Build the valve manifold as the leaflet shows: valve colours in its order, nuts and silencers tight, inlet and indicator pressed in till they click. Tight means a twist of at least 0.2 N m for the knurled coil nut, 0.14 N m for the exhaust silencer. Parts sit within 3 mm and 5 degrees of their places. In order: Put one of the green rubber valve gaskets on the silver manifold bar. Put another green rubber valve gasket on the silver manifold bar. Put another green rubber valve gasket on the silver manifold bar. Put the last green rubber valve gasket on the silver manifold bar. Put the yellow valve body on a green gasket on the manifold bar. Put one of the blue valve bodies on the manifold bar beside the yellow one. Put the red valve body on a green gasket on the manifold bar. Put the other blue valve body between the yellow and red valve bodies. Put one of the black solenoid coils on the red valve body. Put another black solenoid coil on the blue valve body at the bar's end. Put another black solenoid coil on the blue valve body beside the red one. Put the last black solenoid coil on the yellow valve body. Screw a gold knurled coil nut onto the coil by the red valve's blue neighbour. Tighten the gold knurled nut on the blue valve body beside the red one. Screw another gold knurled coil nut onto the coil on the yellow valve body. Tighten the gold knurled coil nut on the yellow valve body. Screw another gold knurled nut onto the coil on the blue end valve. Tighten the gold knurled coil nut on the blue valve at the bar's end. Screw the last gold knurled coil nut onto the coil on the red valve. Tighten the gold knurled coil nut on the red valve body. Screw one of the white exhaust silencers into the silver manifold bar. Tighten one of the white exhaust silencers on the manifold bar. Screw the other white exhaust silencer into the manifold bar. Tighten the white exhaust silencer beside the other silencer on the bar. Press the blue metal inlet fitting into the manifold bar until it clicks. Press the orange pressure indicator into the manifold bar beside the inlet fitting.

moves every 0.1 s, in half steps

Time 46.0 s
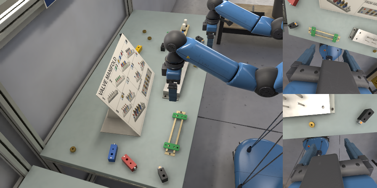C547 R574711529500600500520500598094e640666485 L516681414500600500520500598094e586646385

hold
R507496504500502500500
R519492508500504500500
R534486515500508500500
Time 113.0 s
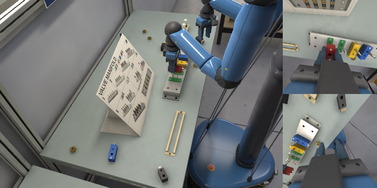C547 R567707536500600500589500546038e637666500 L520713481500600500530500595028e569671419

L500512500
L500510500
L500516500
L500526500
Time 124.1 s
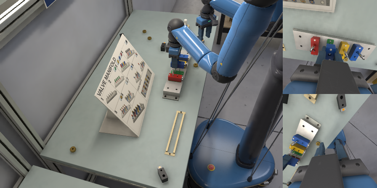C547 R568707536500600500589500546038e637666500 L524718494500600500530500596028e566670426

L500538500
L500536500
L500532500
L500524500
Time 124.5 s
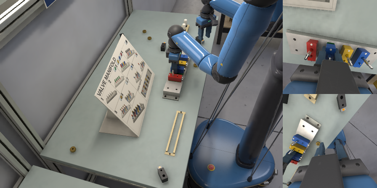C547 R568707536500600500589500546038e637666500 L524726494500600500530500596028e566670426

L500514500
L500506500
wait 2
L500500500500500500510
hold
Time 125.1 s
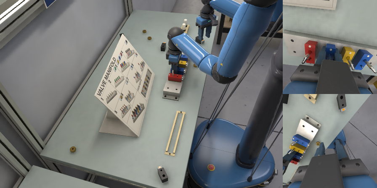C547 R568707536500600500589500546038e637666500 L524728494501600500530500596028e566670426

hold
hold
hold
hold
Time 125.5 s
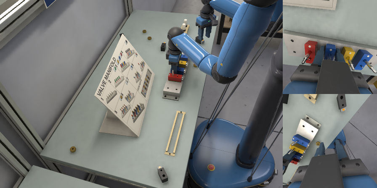C547 R567707536500600500589500546038e637666500 L524728494501600500530500595038e566670426

L500490500
L500468500
L500440500
L500414500
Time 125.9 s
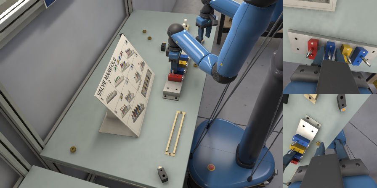C547 R567707536500600500589500546038e637666500 L524721494500600500530500595038e566670426

L499412492500496500505
L497430479500492500500
L492462454497480500500
L485490418497464500500
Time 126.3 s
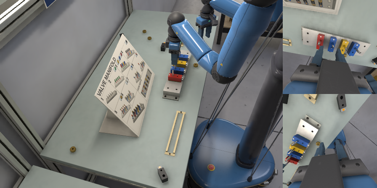C547 R568707536500600500589500546038e637666500 L523707489500600500522500598043e566670425

L482508394500452500500
L481516385500448500500
L481518382500448500500
L479520381500448500500
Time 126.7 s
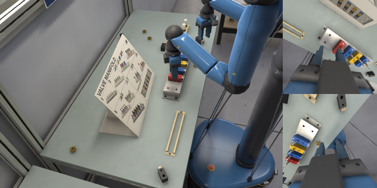C547 R567707536500600500589500546038e637666500 L519709464500600501485499599043e575671411

L479520384497446500500
L481520382497446500500
L479518381499448502500
L479518381499448502500
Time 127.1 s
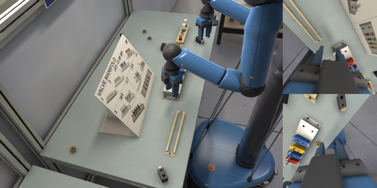C547 R567707536500600500589500546038e637666500 L515713439501600501447499585043e587670407

L479520381497446500500
L479520381497446500500
L479520381497446500500
L479520381497448500500
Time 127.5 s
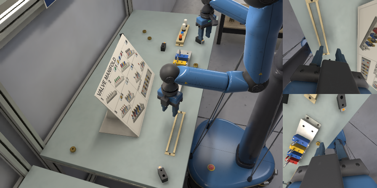C547 R568707536500600500589500546038e637666500 L511717416500600501421500561043e590670413

L478518380497448500500
L478518380497448500500
L478518380497446500500
L478518380497446500500
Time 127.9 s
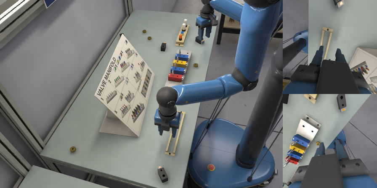C547 R568707536500600500589500546038e637666500 L507721387500600501402500520043e580671415

L478518380497448500500
L479520381497448500500
L481518388497450500500
L481516401497456500500
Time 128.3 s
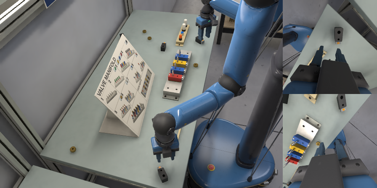C547 R567707536500600500589500546038e637666500 L502726362500600501402500481043e567671408

L486516423497466500500
L491516451499480502500
L496510476500490500500
L498504493
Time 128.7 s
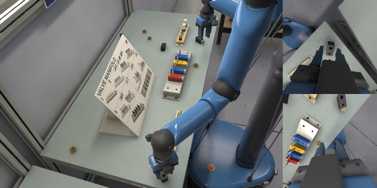C547 R567707536500600500589500546038e637666500 L501729350500600501407500464043e561670402

L498500499
hold
hold
L497510500
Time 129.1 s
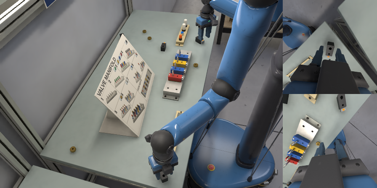C547 R568707536500600500589500546038e637666500 L500729350500600501407500464043e561670402

L496522502
L499530502
L500534500
L500528500
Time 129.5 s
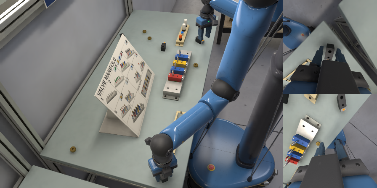C547 R567707536500600500589500546038e637666500 L500735350500600501407500464043e560670401

L500516500499500502460
L500506500499500502460
L500502500500500500460
L500500500500500500461
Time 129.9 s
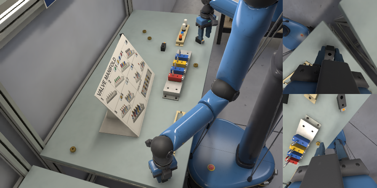C547 R567707536500600500589500546038e637666500 L500738350500600500407500464026e560670401

hold
hold
L502498501
L502482504500502500500
L501464511500506500500
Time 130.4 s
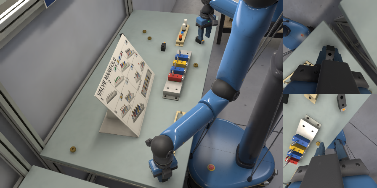C547 R567707536500600500589500546038e637666500 L500736350500600500407500464026e561670402

L505448538500518500500
L512440567500534500500
L517446592501544498500
L518456603501550498500
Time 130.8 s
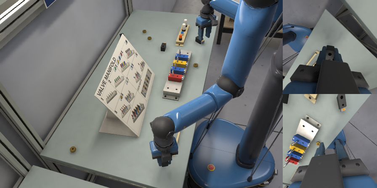C547 R567707536500600500589500546038e637666500 L502725364500600500401500486026e568671409

L517464608500554500500
L519470609500554500500
L519474609501554498500
L519476609503556500500
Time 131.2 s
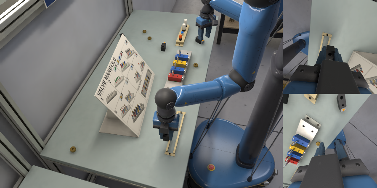C547 R567707536500600500589500546038e637666501 L506718388500600499404500527026e580671415

L519478612503556500500
L520478613501556498500
L519480612501556498500
L517482613503556500500
